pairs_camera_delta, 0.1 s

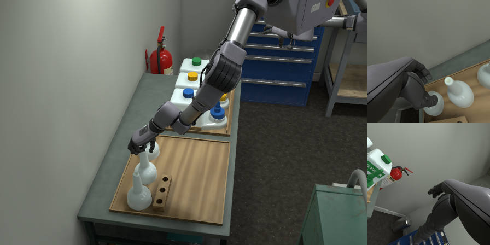R 470 -443 1954, -11 19 97, -74 -67 5, 96, tips 15 -12 123, 26 105 124, 5 106 125, -16 106 122, -40 102 103. L -161 111 1484, 1 77 64, 100 -5 4, 41, tips 15 -19 124, 23 -75 125, 5 -75 125, -11 -40 66, -27 -38 60. Base. Camera 1234, -1 -77 -63

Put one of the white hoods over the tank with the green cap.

R: position x=+0 y=+0 z=+0 thumb thumb_x=+0 thumb_y=+0 thumb_z=+0 index index_x=+0 index_y=+0 index_z=+0 ring ring_x=+0 ring_y=+0 ring_z=+0 | L: position x=-13 y=+28 z=-34 rotation rx=-0.4 ry=-7.5 rz=-6.2 grip=+1 thumb thumb_x=+0 thumb_y=+0 thumb_z=+0 index index_x=+0 index_y=-1 index_z=+0 middle middle_x=+0 middle_y=+0 middle_z=+0 ring ring_x=+0 ring_y=+0 ring_z=+0 little little_x=+0 little_y=+0 little_z=+0 | base forward=+0 left=+0 turn_left=+0.0
